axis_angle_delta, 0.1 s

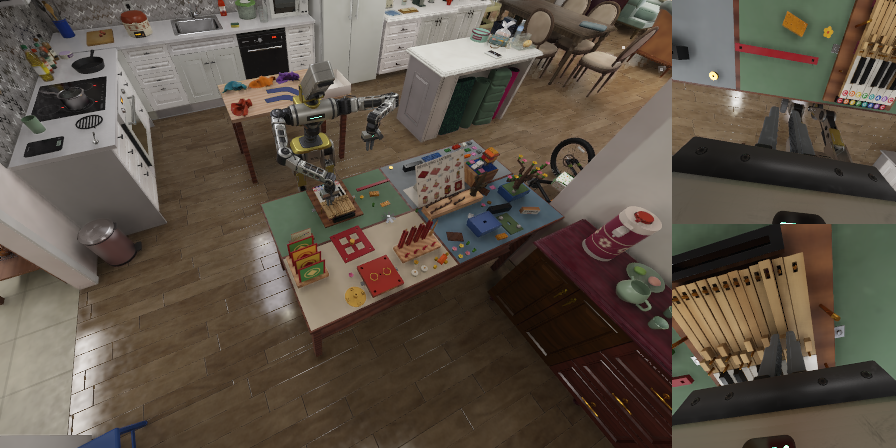R 525 -58 68, 0 0 -100, 7 -100 0, 8. L 351 272 282, 1 0 -100, 0 -100 0, 16. Base. Camera 1618 -468 1407, -55 23 -80, 36 93 3

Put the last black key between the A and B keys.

right position: 0.0 0.0 -0.4; gripper: 0.0
base: 0.0 0.0 0.0
